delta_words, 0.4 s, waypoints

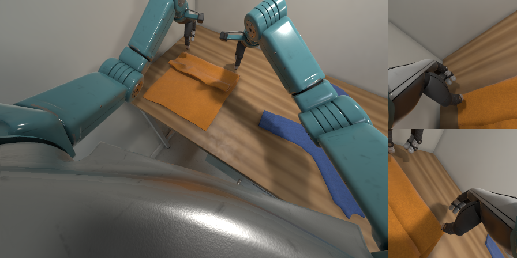R 176 368 463, 0 100 0, 25 0 97, 40, tips 15 20 124, 21 74 125, 4 74 125. L -19 367 583, 0 100 0, -25 0 -97, 40, tips 15 -19 124, 21 -74 126, 4 -75 125. Base. Camera 1285, 0 91 40, 100 0 0

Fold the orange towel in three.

R left 9 down 44 near 11 tipaway 0 open 1t500500500i500500500m500500500 L left 13 down 45 near 12 tipaway 1 ccw 1 open 1t500500500i500500500m500501500
